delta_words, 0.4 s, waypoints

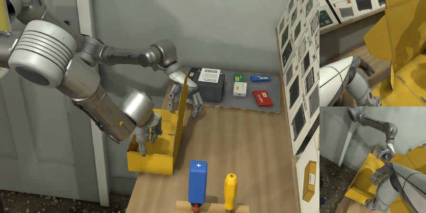R -48 779 1029, 1 100 -1, 29 0 96, 49, tips 13 18 134, 26 83 135, 7 84 135, -11 44 72. L 77 833 1297, -12 96 -24, -94 -3 35, 70, tips 12 -8 134, 26 -94 136, 7 -94 136, -11 -44 72. Base. Camera 880, 0 53 85, 100 1 0

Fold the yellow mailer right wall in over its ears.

R right 19 down 52 away 38 tipnear 1 cw 5 tipleft 1 close 1t500500500i500500500m500500500r500499501 L left 3 up 2 tipaway 0t500500500i500500500r500500500 B500500500
